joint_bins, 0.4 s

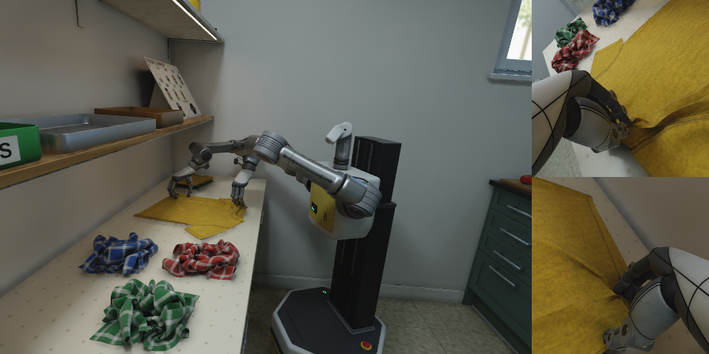R joints 79 79 -73 85 -90 54 -163, 699 -361 817, 1 0 -100, 99 17 0, 50, tips 13 16 134, 25 81 135, 6 84 135, -11 80 131. L joints 123 5 -88 75 -81 105 -39, 454 -182 842, 0 0 -100, -62 -79 0, 0, tips 19 -54 131, 25 -62 134, 5 -63 134, -11 -61 131. Torso joints 460. Base. Camera 753 1070 1313, -31 -91 -26, -95 30 7

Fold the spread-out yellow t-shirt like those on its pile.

128 128 128 127 128 128 128 71 128 130 128 128 124 128 128 124 128 128 123 128 128 128 128 128 128 128 128 0 128 128 128 128 128 128 128 128 128 128 128 128 128 128 128 128
